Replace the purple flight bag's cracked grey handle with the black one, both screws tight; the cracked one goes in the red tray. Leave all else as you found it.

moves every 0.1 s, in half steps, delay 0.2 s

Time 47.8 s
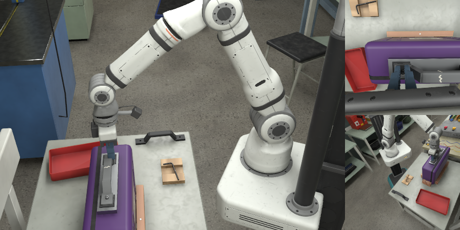C536 R453706485500600500521500402008e529596495

R495500504500386500500
R495500504498386501500
R494500502498386501500
R493500500500386500500
R493500500500384500500
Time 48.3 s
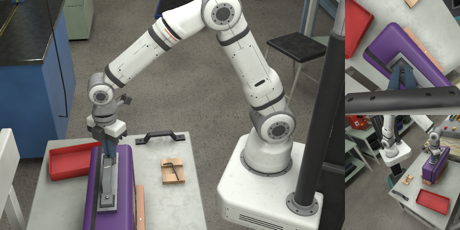C536 R452706486500600500593500462008e528596496

R493500498500384500500
R495500496500386500500
R495500496498386501500
R496500495497386500500
R498500494499384498500
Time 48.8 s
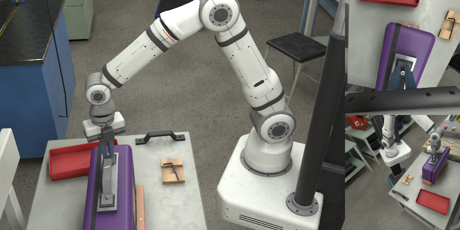C536 R450706486500600501581500559008e527597496

R498500494500392500510
R499500496500430500504
hold
hold
R501500502500508500500
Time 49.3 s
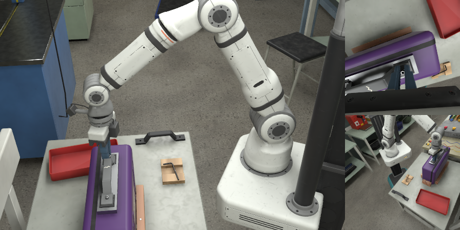C536 R450706484500600501512499599013e526597495

R502498503500544500500
R502498506500586500500
R504500505500610500500
R504500505500616500500
R505500504501616502500
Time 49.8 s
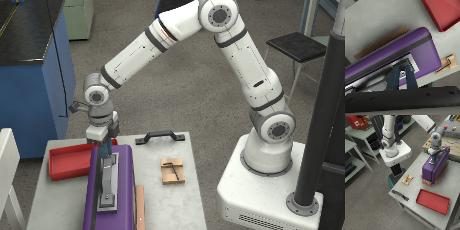C536 R450706485500600500549500587012e527597496

R505500504503614500500
R507500502502614499500
R506498501500614500500
R507498500500616500500
R508498497500616500500
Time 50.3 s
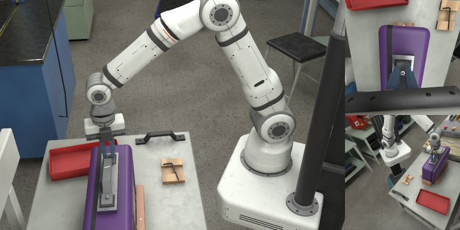C536 R451706486501600500600499503012e528596496

R506500495502614499500
R505500496502614499500
R504500495500614500500
R504500495500608500487
R502500496500570500500
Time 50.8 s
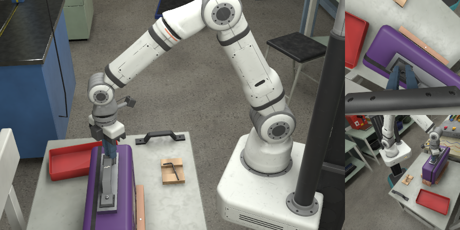C536 R453706485500600500546500411012e529596496

R502500499500528500500
R500500500
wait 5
R500502500
hold
hold
R498502504500456500500
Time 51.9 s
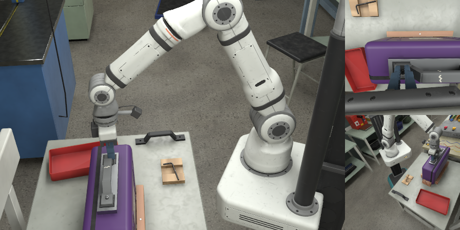C536 R453706485500600500517500401009e529596495

R496502505500410500500
R495502506500386500500
R494502505500384500500
R494502505500384500500
R494502502498384501500
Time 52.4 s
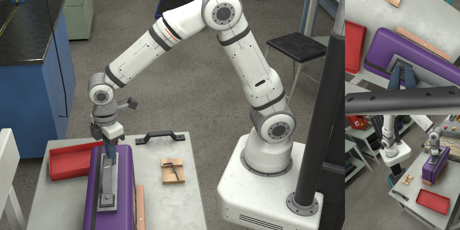C536 R452706486501600500577500436009e528596496

R493502500498384501500
R493502500500384500500
R493502498500384500500
R493502498498384501500
R495502496498384501500
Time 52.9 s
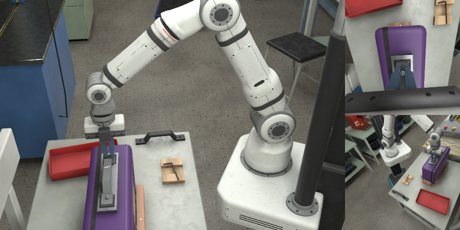C536 R451706486500600500591500541009e527597496

R496502495500384500500
R498502494500384500500
R498502494500390500510
R499502496500428500504
R499500498500478500500
